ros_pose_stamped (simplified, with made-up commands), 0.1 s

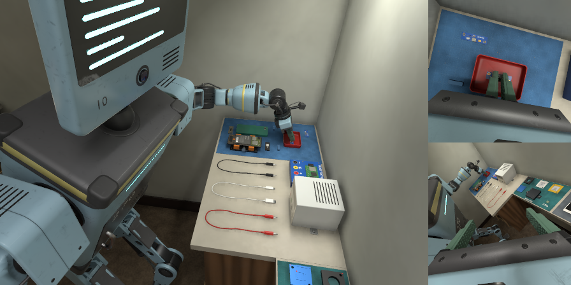R 367 -300 1139, 14 85 -51, 89 -34 -31, 110. L 459 663 823, 42 10 -90, 19 -98 -1, 8. Base. Camera 485 -392 1567, -28 74 -61, 94 35 0
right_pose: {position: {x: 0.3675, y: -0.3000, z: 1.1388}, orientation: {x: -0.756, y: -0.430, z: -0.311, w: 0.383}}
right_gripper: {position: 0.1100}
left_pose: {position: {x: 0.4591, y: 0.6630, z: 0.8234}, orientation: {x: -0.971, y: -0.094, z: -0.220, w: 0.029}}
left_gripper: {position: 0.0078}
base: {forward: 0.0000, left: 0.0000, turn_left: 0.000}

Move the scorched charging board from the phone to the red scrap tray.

right_pose: {position: {x: 0.3676, y: -0.2998, z: 1.1389}, orientation: {x: -0.756, y: -0.430, z: -0.310, w: 0.383}}
left_pose: {position: {x: 0.4592, y: 0.6630, z: 0.8224}, orientation: {x: -0.971, y: -0.093, z: -0.220, w: 0.029}}
left_gripper: {position: 0.0178}
